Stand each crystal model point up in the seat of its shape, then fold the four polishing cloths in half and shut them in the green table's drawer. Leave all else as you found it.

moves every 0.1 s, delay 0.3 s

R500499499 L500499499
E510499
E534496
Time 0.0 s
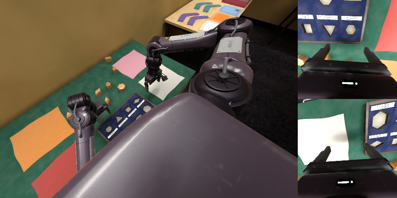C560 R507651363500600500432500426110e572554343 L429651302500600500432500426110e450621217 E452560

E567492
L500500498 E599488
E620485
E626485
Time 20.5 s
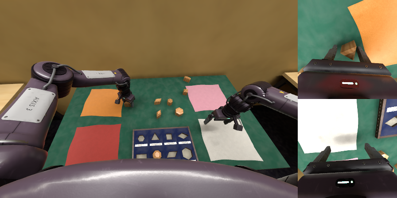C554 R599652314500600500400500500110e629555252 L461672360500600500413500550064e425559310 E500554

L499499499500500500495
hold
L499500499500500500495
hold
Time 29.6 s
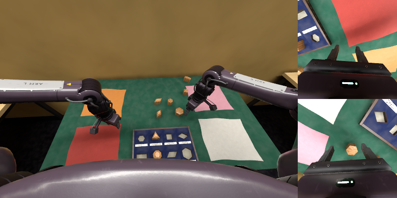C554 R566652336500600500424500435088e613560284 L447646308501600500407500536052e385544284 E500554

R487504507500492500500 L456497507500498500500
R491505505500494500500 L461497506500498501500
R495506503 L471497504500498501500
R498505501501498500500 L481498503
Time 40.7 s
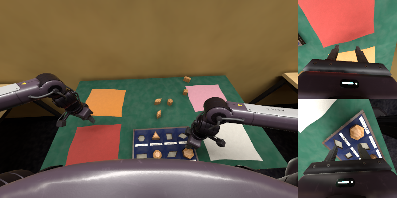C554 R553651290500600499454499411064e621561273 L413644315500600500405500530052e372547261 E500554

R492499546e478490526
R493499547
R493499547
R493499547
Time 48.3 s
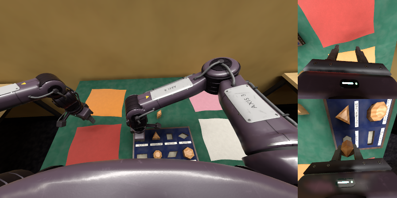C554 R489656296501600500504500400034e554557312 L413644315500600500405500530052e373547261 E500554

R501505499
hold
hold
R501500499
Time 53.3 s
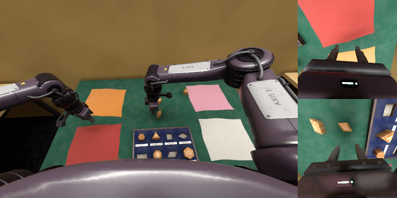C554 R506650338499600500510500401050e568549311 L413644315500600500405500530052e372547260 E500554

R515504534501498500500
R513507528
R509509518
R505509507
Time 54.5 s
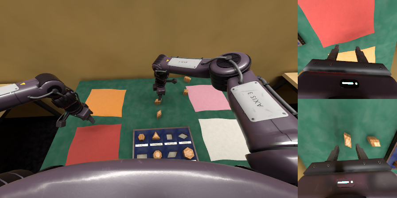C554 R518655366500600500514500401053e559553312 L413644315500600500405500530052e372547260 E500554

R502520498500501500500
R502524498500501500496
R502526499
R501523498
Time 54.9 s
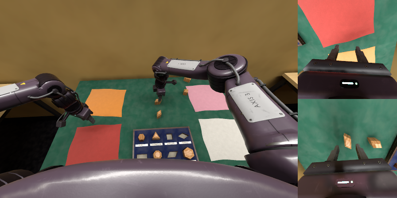C554 R518659366500600500515500401053e558555312 L413644315500600500405500530052e372547260 E500554

R502516498
R502508498
R502502498
R501500498
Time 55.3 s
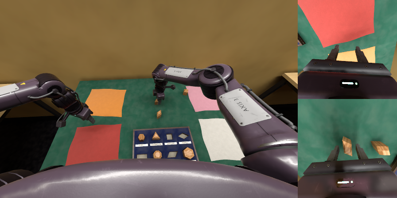C554 R518670366500600500514500401053e555563311 L413644314500600500405500530052e372547260 E500554

hold
hold
hold
hold
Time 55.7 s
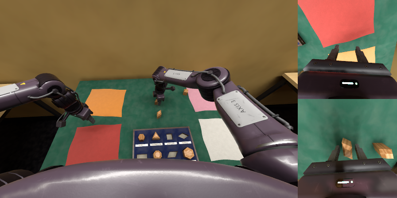C554 R518672366500600500514500401049e554565310 L413644314500600500405500530052e372547260 E500554

hold
hold
R502499498
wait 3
R501499498500500500495
hold
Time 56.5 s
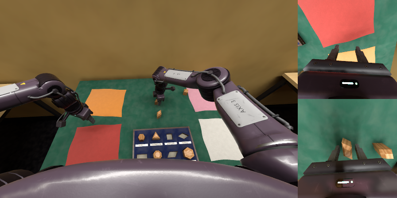C554 R519672366500600500514500401049e554565310 L413644315500600500405500530052e372547260 E500554

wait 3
R501499498500500500495
hold
R502499499500500500495
hold
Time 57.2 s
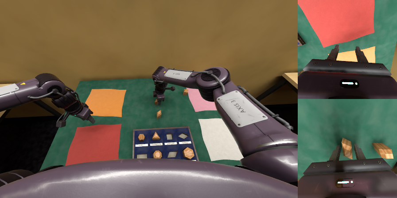C554 R519672366500600500514500401039e554565310 L413644315500600500405500530052e372547260 E500554

R501499498500500500495
hold
R501499498500500500495
hold
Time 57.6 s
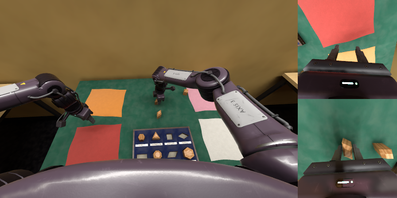C554 R519672366500600500514500401029e554565310 L413644315500600500405500530052e372547260 E500554

R501499498500500500495
hold
R501499499500500500495
hold
hold
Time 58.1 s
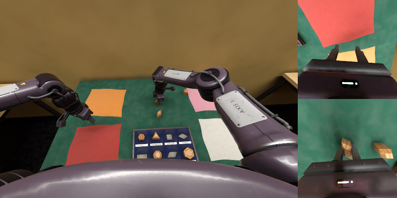C554 R519672366500600500514500401025e553565310 L413644315500600500405500530052e372547260 E500554

R502499498501500500504
hold
hold
R501499498
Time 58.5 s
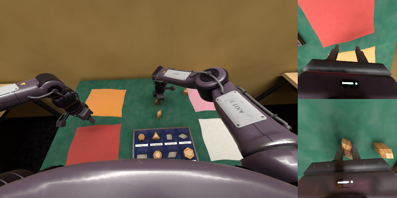C554 R519672366500600500514500401025e553565310 L413644314500600500405500530052e372547260 E500554

R500495498
R501488498
R502477498
R501466498e507475503
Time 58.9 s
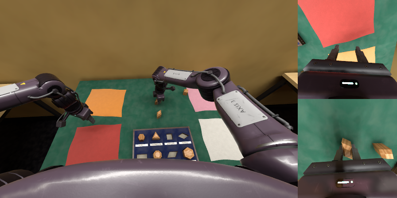C554 R519672366500600500514500401025e554565310 L413644314500600500405500530052e372547260 E500554

R502461495e510472502
R503462491
R505470482
R506481470499501500500
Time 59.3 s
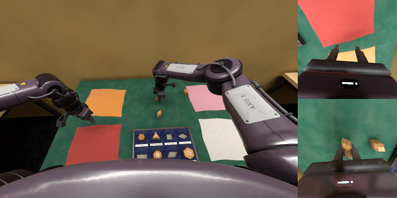C554 R519661365500600501514501401025e558557311 L413644314500600500405500530052e372547260 E500554

R508490461
R509495456499501501500
R509498453500501500500e529495492
R509499452500502500500e524496492
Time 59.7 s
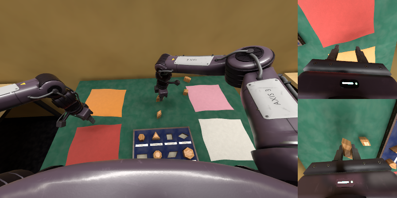C554 R520650356500600500513500401025e568548311 L413644314500600500405500530052e372547260 E500554

R508500452
R508500453499501500500
R509500452499501500500
R509499452
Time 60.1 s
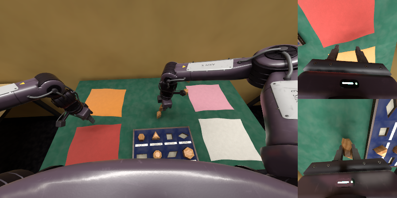C554 R524649336500600501511501401025e582546307 L413644315500600500405500530052e372547260 E500554

R509500452500501500500e513500493
R509500453500502500500
R509499453
R510500452499501500500
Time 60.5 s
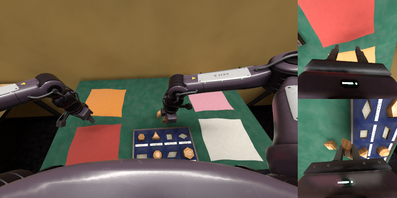C554 R527649315500600500509500400025e591547303 L413644315500600500405500530052e372547260 E500554

R509500453
R509500454500501500500e503505499
R508502457e500505501
R507505462499501500500e499508501
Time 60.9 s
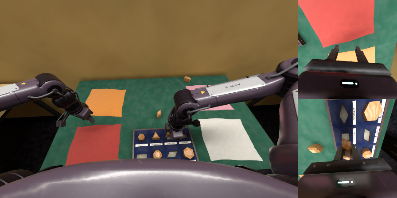C554 R531649294500600500507500400025e597548300 L413644315500600500405500530052e372547260 E500554

R506510471
R504517483
R502521492500500500500
R501522497
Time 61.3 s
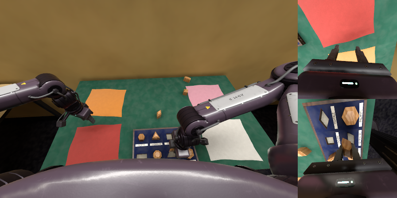C554 R534651277500600500506500400025e597551300 L413644315500600500405500530052e372547261 E500554

R501519499
R501514499
R501508499e502510496
Re502505497
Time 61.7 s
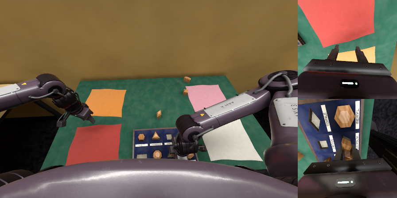C554 R535661274500600499505499400025e596559300 L413645315500600500405500530052e372547261 E500554

hold
hold
hold
hold
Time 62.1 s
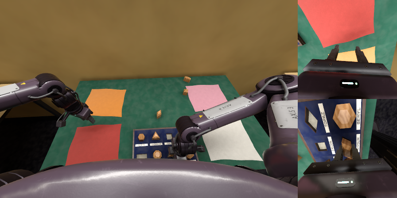C554 R535663274500600500505500400025e597562299 L413644315500600500405500530052e372547260 E500554

hold
R500500499
hold
R500500499
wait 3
R501502500501501500500
R500504500
R500504500
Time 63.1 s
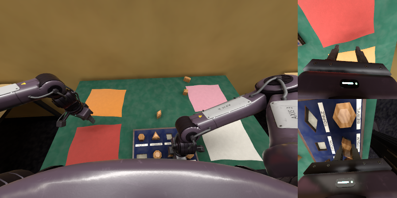C554 R534663274500600500505500400025e597562299 L413644315500600500405500530052e372547260 E500554

R501504499
R501504499
R501504499
R501504499
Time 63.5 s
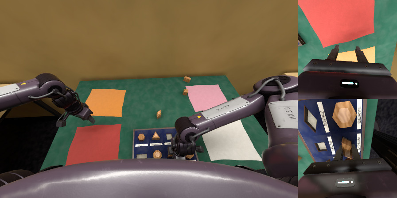C554 R534665274500600500505500400025e596563299 L413644315500600500405500530052e372547260 E500554

R501504499
R500504499
R500504499
R501503499
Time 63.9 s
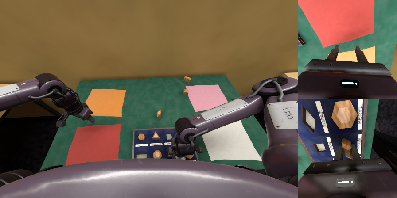C554 R534667274500600500505500400025e596564299 L413644315500600500405500530052e372547260 E500554

R501503499
R501503499
R501500499
hold
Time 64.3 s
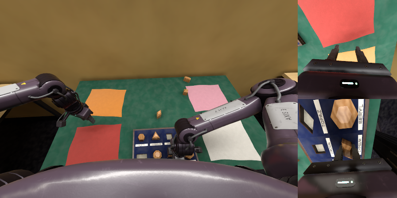C554 R534669274500600500505500400025e596565299 L413644315500600500405500530052e372547260 E500554

hold
hold
hold
hold
R501500499500500500513
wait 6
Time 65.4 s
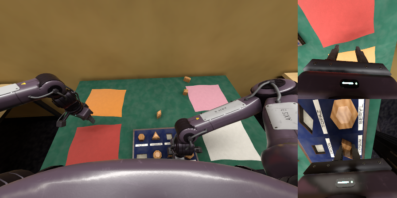C554 R534669274500600500505500400025e596566299 L413644315500600500405500530052e372547261 E500554

hold
R500492499
R500483499
R500473500
R500466503501499500500
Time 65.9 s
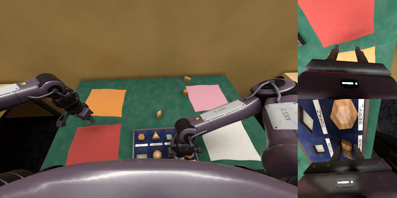C554 R534669274500600500505500400038e596566299 L413644315500600500405500530052e372547261 E500554

R498468511500497500500
R496475520500495499505
R493485530500492499500e496481505
R490493539500490500508e496485505
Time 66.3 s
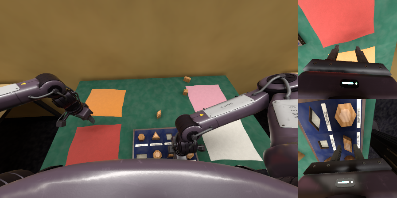C554 R534658275500600501505501400038e597560299 L413644315500600500405500530052e372547260 E500554

R489498543500489500500e493490504
R490499545500489500511
R490500545500489500500
R489500545500489501503
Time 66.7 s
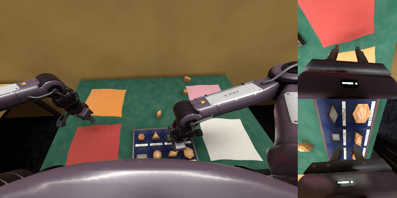C554 R531651288501600501517500401038e596551301 L413644315500600500405500530052e372547261 E500554

R489499545501488501500
R490499545501488500503e481494509
R490499544500489500500e477493510
R490500542500490500503 Le500501501
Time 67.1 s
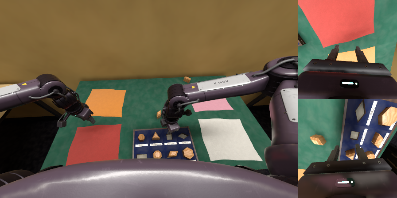C554 R526651308500600500533500406052e591550303 L413645315500600500405500530052e372547261 E500554

R491505537501491500500
R494508530501492500500
R497509519501495501500
R499510508500498501500
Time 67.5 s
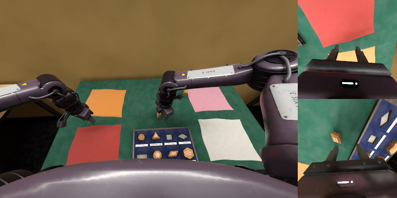C554 R521651328500600500549499413058e583548307 L413645315500600500405500530052e372547260 E500554

R500506502501499500500
hold
hold
R501504499
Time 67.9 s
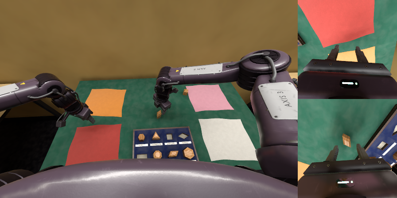C554 R519655338500600500556500417058e577550309 L413644315500600500405500530052e372547260 E500554

R501510499500500500497
R501518499
R501523499e491511502
R501525499500500501500
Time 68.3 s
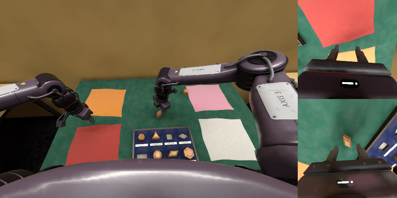C554 R518656338500600501557500418058e577550309 L413644315500600500405500530052e372547260 E500554

R501524499
R501519499
R501513499500500500500
hold
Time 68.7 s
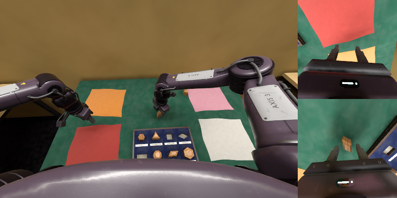C554 R518666338500600500557500418055e574555310 L413644315500600500405500530052e372547260 E500554

R501501499500500500497
R501499499500500500497
R501499498500500500497
hold
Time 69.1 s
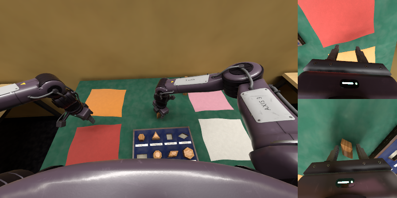C554 R518672338500600500557500418055e572559310 L413644315500600500405500530052e372547260 E500554

R501499499500500501497
hold
R501500499500500500500
hold
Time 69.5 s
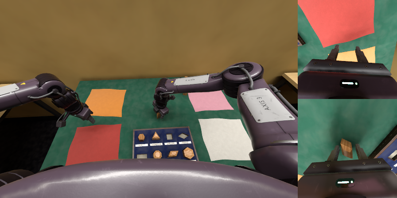C554 R518672338500600500557500418052e572559310 L413644315500600500405500530052e372547260 E500554

hold
R501499499
R501499499500500500495
hold
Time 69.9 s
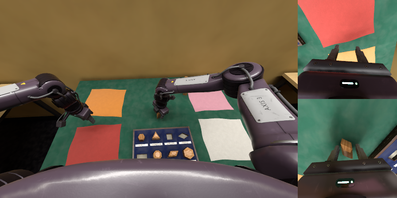C554 R518672338500600500557500418052e573559310 L413644315500600500405500530052e372547260 E500554

hold
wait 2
R501499499500500500495
hold
R501499499501500500495
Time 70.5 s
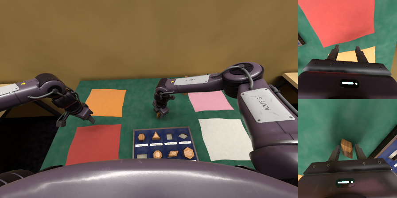C554 R518672338500600499557500418047e572559310 L413644315500600500405500530052e372547260 E500554

hold
R501500499500500500495
hold
R501499499500500500495
